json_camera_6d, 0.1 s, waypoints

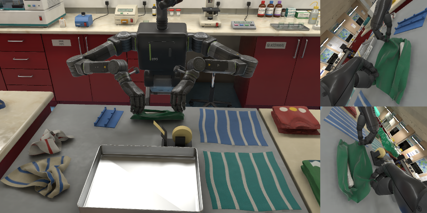R -105 19 1251, 0 96 26, 75 17 -63, 0, tips 17 51 120, 24 59 125, 4 55 124, -12 53 121, -27 55 109. L 81 10 1260, -2 96 26, 68 -18 71, 0, tips 16 -53 119, 25 -52 124, 5 -54 124, -12 -50 122, -27 -52 109. Base. Camera 1520, 0 -86 -51
{"right": {"position": [-0.105, 0.019, 1.251], "rotation": [0.657, -0.202, 0.726, 0.754, 0.170, -0.635], "gripper": 0.000, "thumb": [0.017, 0.051, 0.120], "index": [0.024, 0.059, 0.125], "middle": [0.004, 0.055, 0.124], "ring": [-0.012, 0.053, 0.121], "little": [-0.027, 0.055, 0.109]}, "left": {"position": [0.081, 0.010, 1.260], "rotation": [-0.733, -0.196, 0.651, 0.680, -0.176, 0.712], "gripper": 0.000, "thumb": [0.016, -0.053, 0.119], "index": [0.025, -0.052, 0.124], "middle": [0.005, -0.054, 0.124], "ring": [-0.012, -0.050, 0.122], "little": [-0.027, -0.052, 0.109]}, "base": [0.000, 0.000, 0.000]}

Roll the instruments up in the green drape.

{"right": {"position": [-0.102, 0.012, 1.263], "rotation": [0.658, -0.172, 0.733, 0.753, 0.137, -0.644], "gripper": 0.000, "thumb": [0.020, 0.073, 0.106], "index": [0.020, 0.040, 0.117], "middle": [0.005, 0.048, 0.121], "ring": [-0.012, 0.054, 0.121], "little": [-0.027, 0.055, 0.109]}, "left": {"position": [0.079, 0.004, 1.272], "rotation": [-0.733, -0.164, 0.660, 0.680, -0.140, 0.720], "gripper": 0.000, "thumb": [0.020, -0.073, 0.107], "index": [0.020, -0.039, 0.117], "middle": [0.005, -0.045, 0.120], "ring": [-0.012, -0.050, 0.122], "little": [-0.027, -0.052, 0.109]}, "base": [0.000, 0.000, -0.001]}
